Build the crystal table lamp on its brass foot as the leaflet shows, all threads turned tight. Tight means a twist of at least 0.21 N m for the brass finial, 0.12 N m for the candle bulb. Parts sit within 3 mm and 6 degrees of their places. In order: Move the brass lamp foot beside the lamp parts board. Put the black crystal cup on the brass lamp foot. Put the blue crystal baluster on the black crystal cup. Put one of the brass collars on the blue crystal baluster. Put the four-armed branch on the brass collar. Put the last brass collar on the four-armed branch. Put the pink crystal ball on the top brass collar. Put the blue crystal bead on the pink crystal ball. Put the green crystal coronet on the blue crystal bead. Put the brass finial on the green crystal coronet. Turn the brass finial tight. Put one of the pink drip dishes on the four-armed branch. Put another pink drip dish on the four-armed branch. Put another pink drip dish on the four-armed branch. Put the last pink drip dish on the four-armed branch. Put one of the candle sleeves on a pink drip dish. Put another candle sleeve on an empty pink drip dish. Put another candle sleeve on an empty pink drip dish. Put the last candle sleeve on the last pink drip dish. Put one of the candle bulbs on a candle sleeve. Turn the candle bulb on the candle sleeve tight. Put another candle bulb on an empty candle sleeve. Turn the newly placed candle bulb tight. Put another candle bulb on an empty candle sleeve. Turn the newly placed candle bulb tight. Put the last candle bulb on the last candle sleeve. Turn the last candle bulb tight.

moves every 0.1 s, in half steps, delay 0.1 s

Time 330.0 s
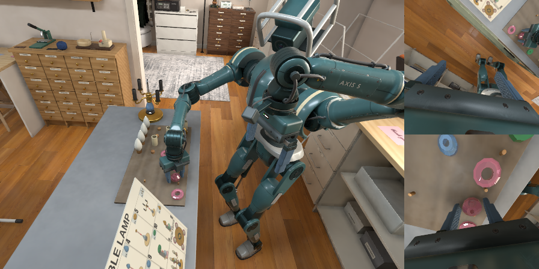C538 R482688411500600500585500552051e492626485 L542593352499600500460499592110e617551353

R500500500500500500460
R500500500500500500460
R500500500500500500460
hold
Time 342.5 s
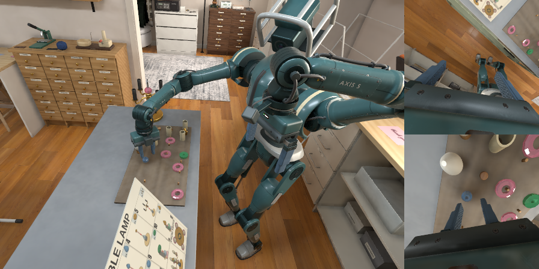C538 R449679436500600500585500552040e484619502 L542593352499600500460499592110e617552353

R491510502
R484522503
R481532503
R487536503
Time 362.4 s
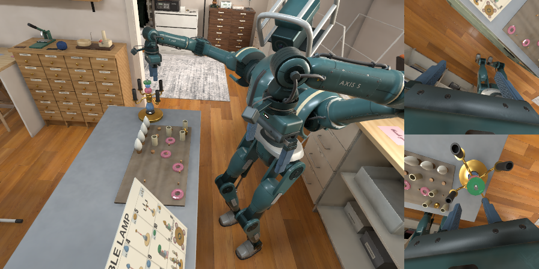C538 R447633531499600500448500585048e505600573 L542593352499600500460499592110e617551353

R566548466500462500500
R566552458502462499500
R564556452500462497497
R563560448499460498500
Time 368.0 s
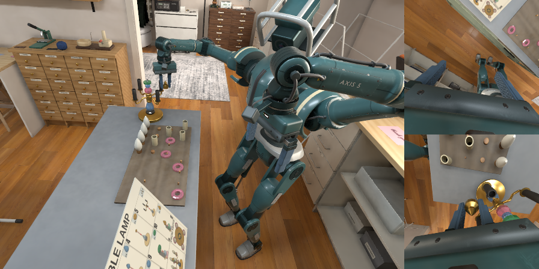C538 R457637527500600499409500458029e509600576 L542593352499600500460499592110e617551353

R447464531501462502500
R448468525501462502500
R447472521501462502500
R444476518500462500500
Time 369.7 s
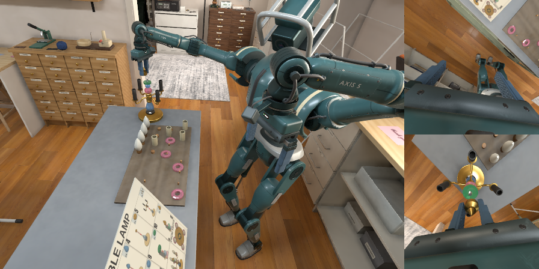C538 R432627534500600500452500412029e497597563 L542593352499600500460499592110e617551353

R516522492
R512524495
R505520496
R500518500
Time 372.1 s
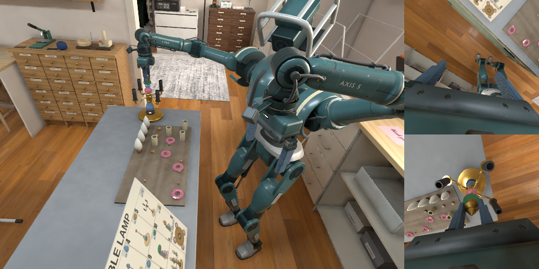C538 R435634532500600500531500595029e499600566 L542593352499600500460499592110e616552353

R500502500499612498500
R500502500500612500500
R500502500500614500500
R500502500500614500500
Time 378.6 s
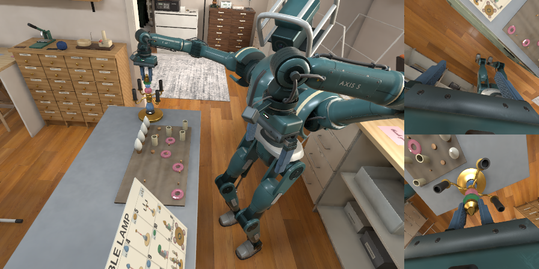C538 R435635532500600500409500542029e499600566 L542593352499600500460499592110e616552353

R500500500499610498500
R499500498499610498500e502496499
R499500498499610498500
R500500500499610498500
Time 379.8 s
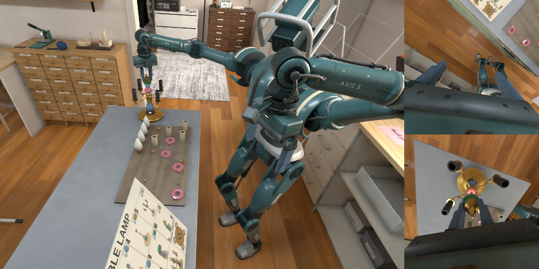C538 R435635532500600500595500531029e499601566 L542593352499600500460499592110e616552352

R498500501500610500500
R500500500500610500500
R500500500500610500500
R500500500500586500500
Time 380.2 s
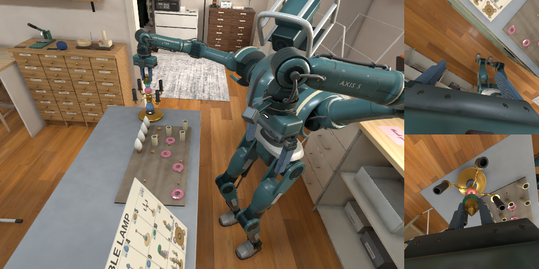C538 R435635532500600500588500453029e499601566 L542593352499600500460499592110e616552352

R500500500500542500500
R500500500500512500500
hold
hold
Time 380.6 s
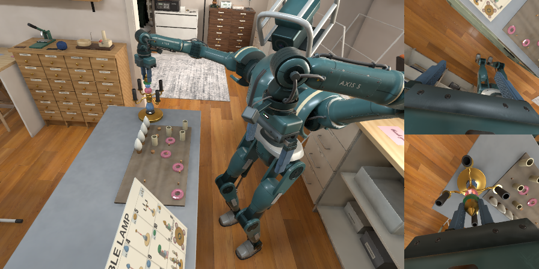C538 R435635532500600501578500437029e498601565 L542593352499600500460499592110e616551352

R500500500500500500510
R500500500500500500508
hold
hold
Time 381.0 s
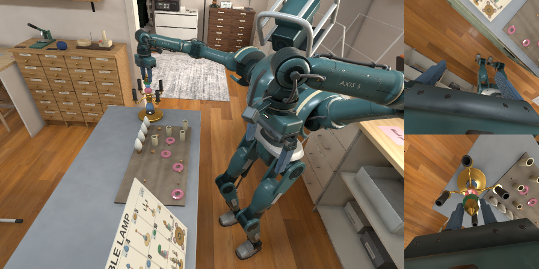C538 R435635532500600501578500437037e498601565 L542593352499600500460499592110e617551352

R500500500500476500500
R500498500500434500500
R500500500500402500500
R500500500500390500500
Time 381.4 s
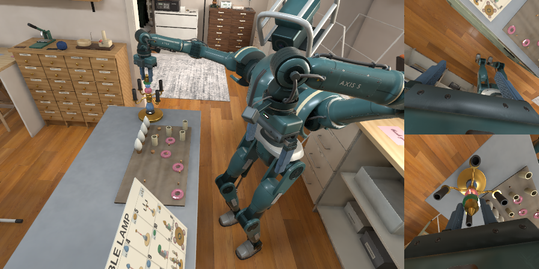C538 R435635532500600500596500473037e498601565 L542593352499600500460499592110e617551352

R500500500500390500500e503492503 Le500502500
R500500500500390500500
R500500500498390501500
R500500500500390500500
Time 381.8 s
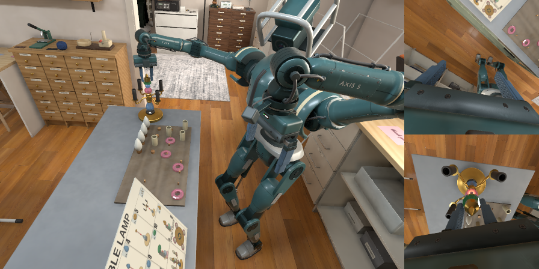C538 R435635532500600500587500550037e499600566 L542593352499600500460499592110e616552352

R500500500500390500500
R500500500500390500500
R500500500500390500500
R500500500501390502500
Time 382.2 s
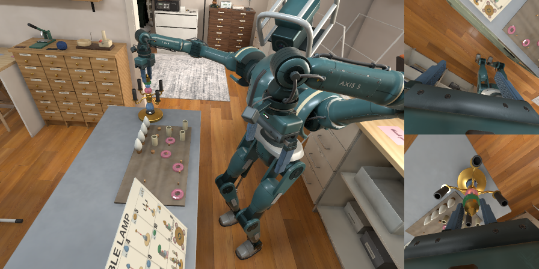C538 R435635532500600500525500597037e499600566 L542593352499600500460499592110e616552352

R500500500498390501500
R500500500498390501500
R500500500500390500500
R500500500501390502500
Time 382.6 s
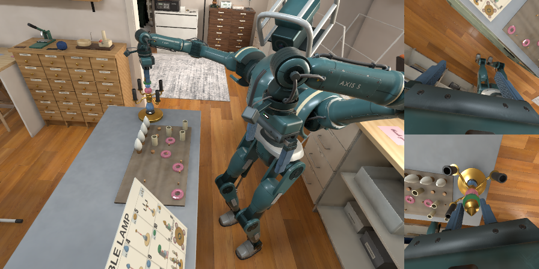C538 R435635532500600500448500586037e499600566 L542593352499600500460499592110e616552352

R500500500500390500500
R500500500500390500500e501492502 Le500502500
R500500500500390500500
R498498501500392500500
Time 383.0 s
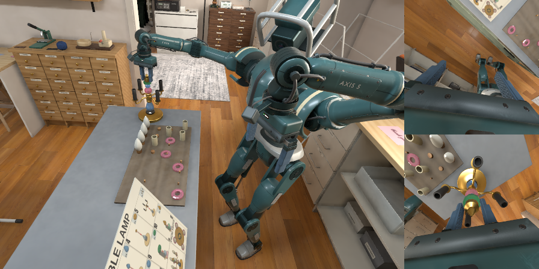C538 R435635532500600500403500523037e499599566 L542593352499600500460499592110e616552352

R500500500500390500500
R500502500500390500500
R500500500500390500500
R500500500500390500500
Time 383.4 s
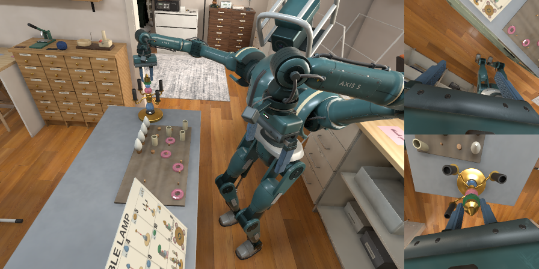C538 R435635532500600500416500446037e499599566 L542593352499600500460499592110e616552352

R500500500500390500500
R500500500500390500500
R500500500498414501500
R500500500498456501500
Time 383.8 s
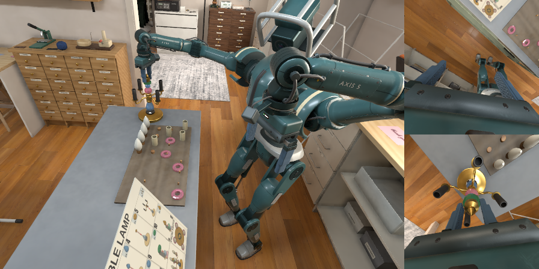C538 R435635532500600500474500403037e499600566 L542593352499600500460499592110e616552352

hold
hold
R500500500500500500463
hold
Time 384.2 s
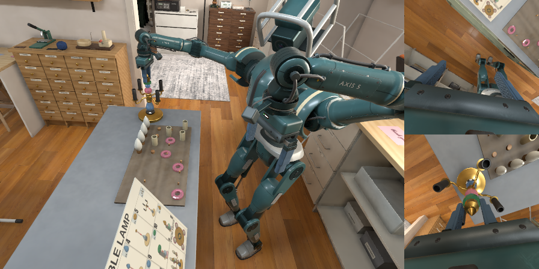C538 R435635532500600499480499402030e499600566 L542593352499600500460499592110e616552352

hold
hold
R500500500502524499500
R500500500502568499500
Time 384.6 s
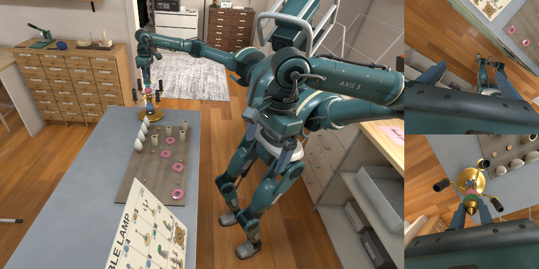C538 R435635532500600500474500403028e499600566 L542593352499600500460499592110e616552352

R500500500500598500500
R500500500500608500500e504494502
R500500500500610500500
R500500500502610499500
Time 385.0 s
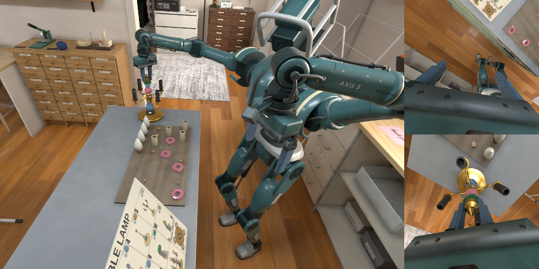C538 R435635532500600500415500447028e499599566 L542593352499600500460499592110e616552352

R500500500502610499500
R500500500499610498500
R500500500499610498500
R500500500499610498500
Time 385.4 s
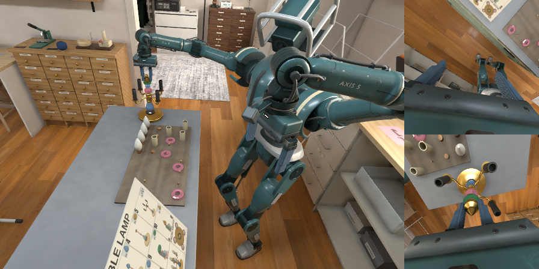C538 R435635532499600500403500523028e499600566 L542593352499600500460499592110e616552352

R500500500500610497500
R499500498500610497500
R499500498499610498500
R499500498499610498500
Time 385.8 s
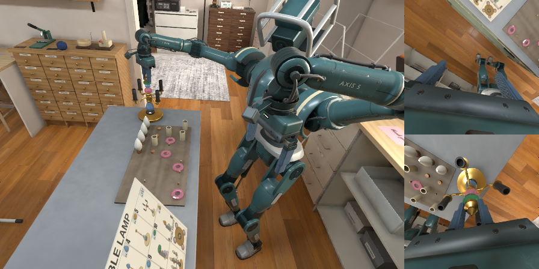C538 R435635532500600501449499586028e499600566 L542593352499600500460499592110e616552352

R499500498499610498500e502494499
R499500498497610500500
R497500500498610501500
R498500501498610501500
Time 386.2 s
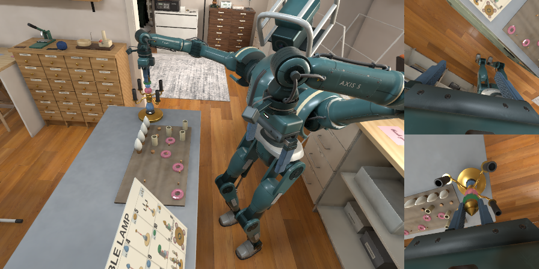C538 R435635532500600501526499597028e499600566 L542593352499600500460499592110e616552352

R498500501498610501500
R498500501498612501500
R498500501498610501500
R498500501498610501500
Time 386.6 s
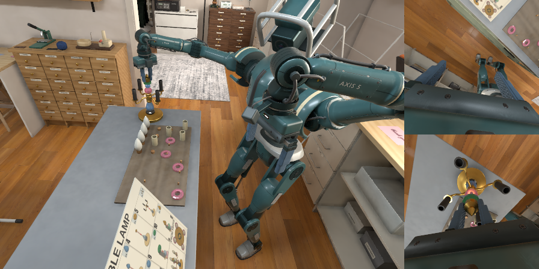C538 R435635532500600501587499549028e499600566 L542593352499600500460499592110e616552352

R498500501498610501500
R498500501498610501500
R498500501498610501500
R498500501500610500500e501496502 Le500502500
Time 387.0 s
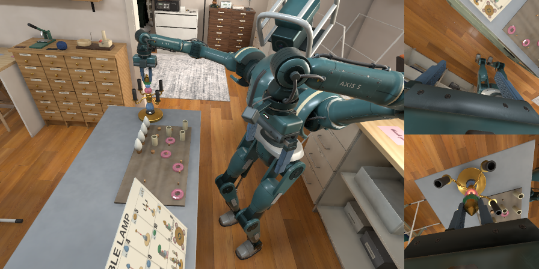C538 R435635532500600500596500473028e499601566 L542593352499600500460499592110e616552352

R498500501500588500500
R500500500500544500500
hold
hold
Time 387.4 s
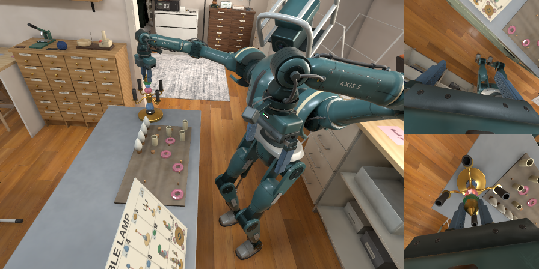C538 R435635532500600500578500437028e499601566 L542593352499600500460499592110e616552352

hold
R500500500500500500510
R500500500500500500508
hold
hold
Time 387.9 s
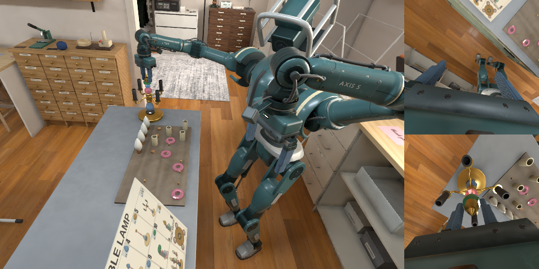C538 R435635532500600500578500437036e499601566 L542593352499600500460499592110e616552352

R500500500500476500500
R500500500500434500500
R500500500500402500500
R500500500500392500500
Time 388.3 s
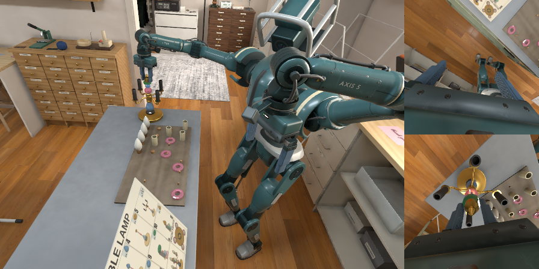C538 R435635532500600500596500473036e499601566 L542593352499600500460499592110e616552352

R500500500500390500500
R500500500500390500500
R500500500501388502500
R500500500500390503500
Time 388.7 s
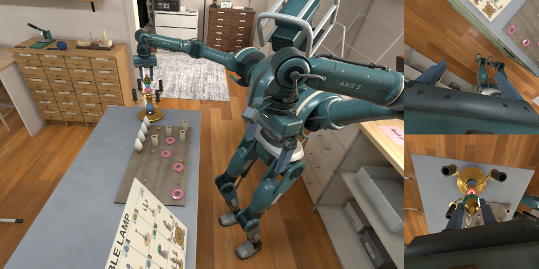C538 R435635532500600500586500550036e498601565 L542593352499600500460499592110e616552352

R500500500498390501500
R500500500500390500500e503494500
R500500500500390500500
R500500500500390500500
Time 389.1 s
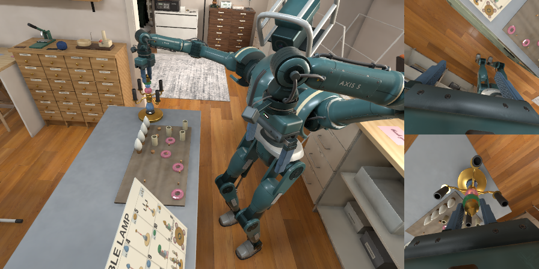C538 R435635532500600500525500597036e499600566 L542593352499600500460500592110e616552352

R501500502500390500500
R500500500501390502500
R500500500501392502500
R500500500500392500500
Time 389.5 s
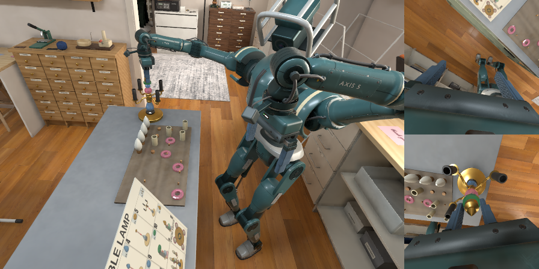C538 R435635532500600500448500586036e499600566 L542593352499600500460499592110e616552352

R500500500500390500500
R500500500500388500500
R500500500500388500500
R500500500500392500500
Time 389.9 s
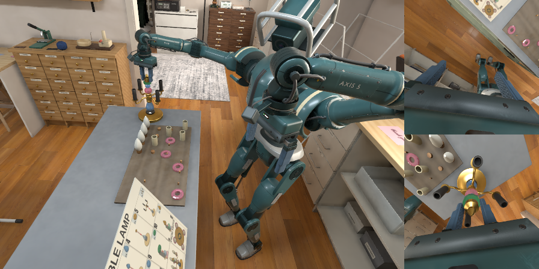C538 R435635532500600500402500522036e499600566 L542593352499600500460499592110e616552352

R500500500500392500500e501492502 Le500502500
R500500500500390500500
R500498500500390500500
R500500500500390500500
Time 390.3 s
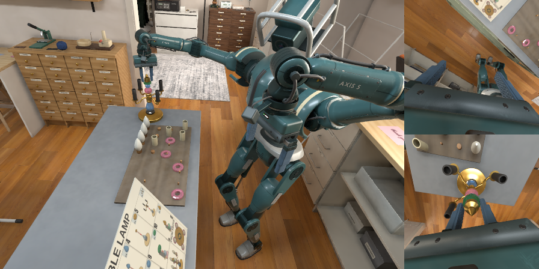C538 R435635532500600500416500446036e499599566 L542593352499600500460499592110e616552352

R500502500500390500500
R500500500500390500500
R500500500500414500500
R500500500500456500500
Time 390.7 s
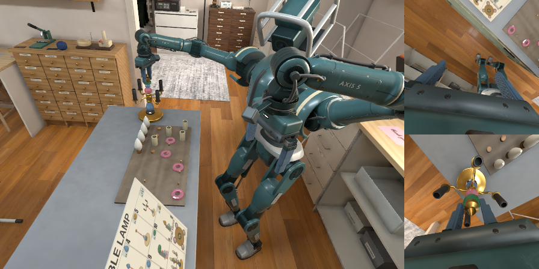C538 R435635532500600500474500403036e499599566 L542593352499600500460499592110e616552352

R500500500500488500500
hold
R500500500500500500464
hold
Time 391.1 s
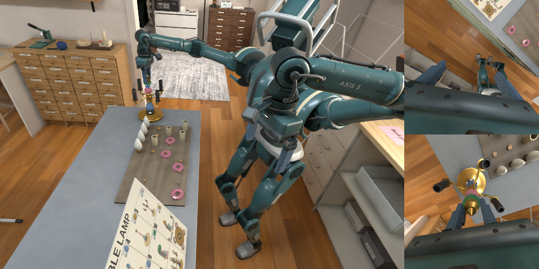C538 R435635532500600500479500402034e499600566 L542593352499600500460499592110e616552352

hold
hold
R500500500500524500500
R500500500500566500500
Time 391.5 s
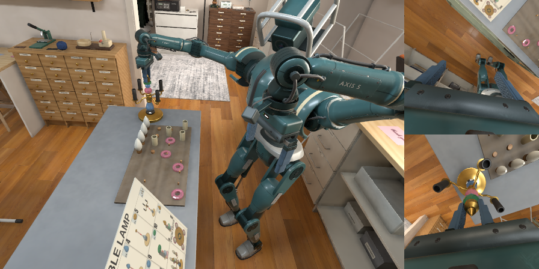C538 R435635532500600500474500404029e499600566 L542593352499600500460499592110e616552352

R500500500500598500500
R500500500500608500500
R500500500500610500500
R500500500500610500500e502494499
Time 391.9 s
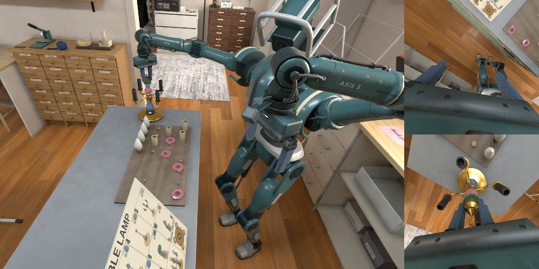C538 R435635532500600500415500447029e499600566 L542593352499600500460499592110e616552352

R500500500500610500500
R500500500499608498500
R500500500499608498500
R500500500500610500500
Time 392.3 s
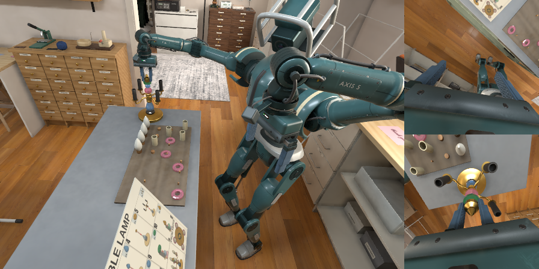C538 R435635532500600500403500523029e499600566 L542593352499600500460499592110e616552352

R500500500500610500500
R500500500500610500500
R500500500499610498500
R500500500499610498500
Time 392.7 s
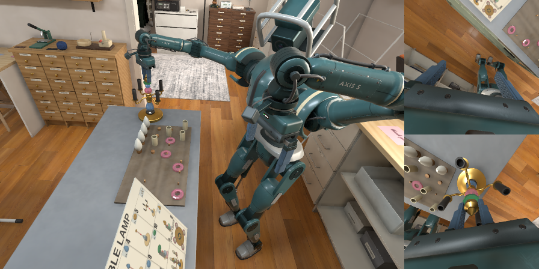C538 R435635532500600500449500586029e499600566 L542593352499600500460499592110e616552352

R500500500499610498500
R500500500499610498500e502496499
R500500500499610498500 Le501494504
R500500500500610500500
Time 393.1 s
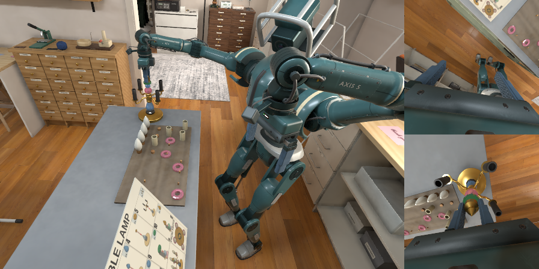C538 R435635532500600500525500597029e499600566 L542593352499600500460499592110e616552353

R500500500500612500500
R500500500500610500500
R500500500500610500500
R500500500500610500500
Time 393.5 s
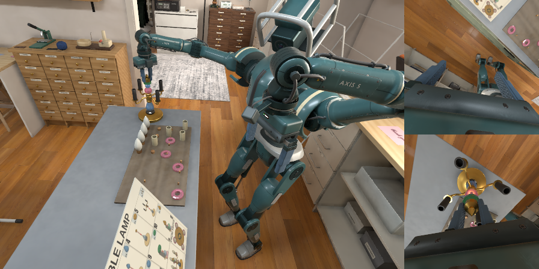C538 R435635532500600500587500549029e499600566 L542593352499600500460500592110e617551353

R500500500500610500500
R500500500500610500500
R500500500500610500500
R500500500500610500500
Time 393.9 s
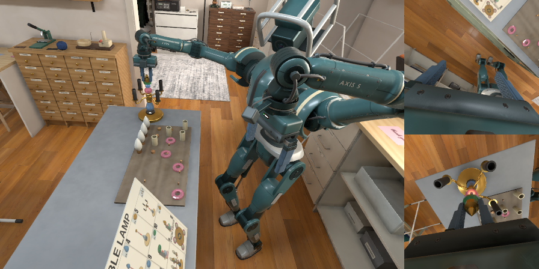C538 R435635532500600501596500473029e499601566 L542593352499600500460499592110e616551353

R500500500498588501500e501496502 Le501500502
R500500500498544501500
hold
hold
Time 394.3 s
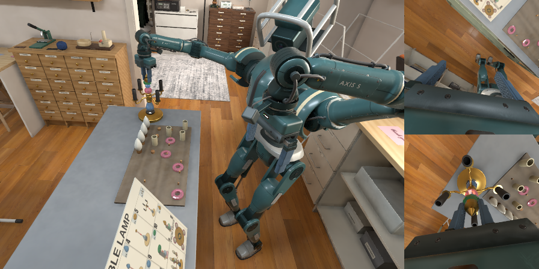C538 R435635532500600500578500437029e499601566 L542593352499600500460499592110e617551353

R500500500500500500510
R500500500500500500507
hold
hold
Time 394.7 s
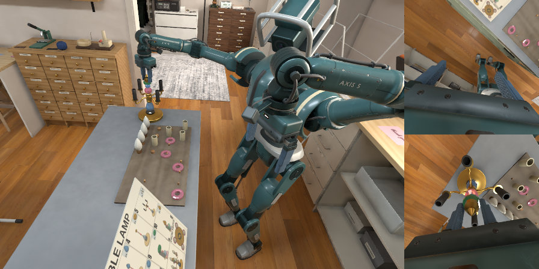C538 R435635532500600500578500437036e499601566 L542593352499600500460499592110e617551353

R500500500500492500500
R500500500500456500500
R500500500500416500500
R500500500500396500500
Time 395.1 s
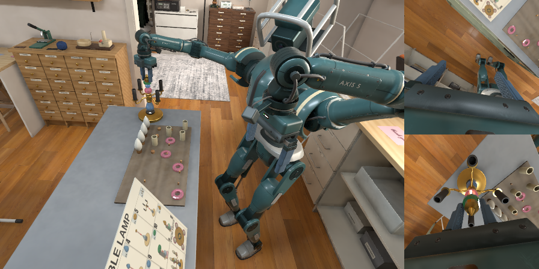C538 R435635532500600500593500464036e499601566 L542593352499600500460499592110e617551353

R500500500500392500500
R500500500500390500500
R500500500500388500500
R500500500500390500500
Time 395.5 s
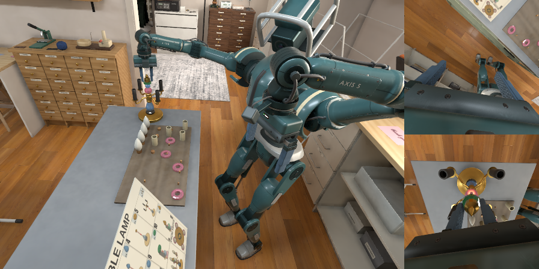C538 R435635532500600500591500542036e499601566 L542593352499600500460499592110e617551353

R500500500500392500500
R500500500500390503500e504494502
R500500500500390503500
R500500500500390500500
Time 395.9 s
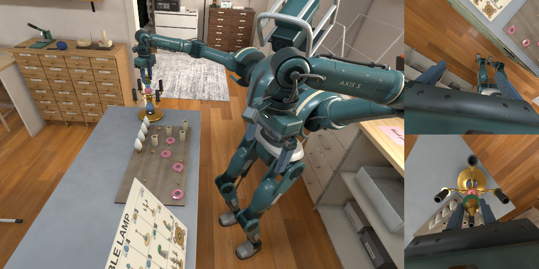C538 R435635532500600500534500594036e499600566 L542593352499600500460499592110e617551353

R500500500500390500500
R500500500500390500500
R500500500501390502500
R500500500501390502500
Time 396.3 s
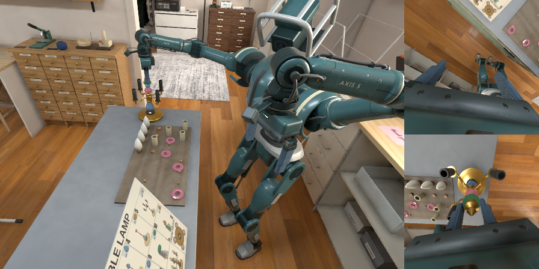C538 R435635532500600500457500590036e499600566 L542593352499600500460499592110e617551353

R500500500500390500500
R498500501500392500500
R500500500500390500500e503492500
R500500500500390500500
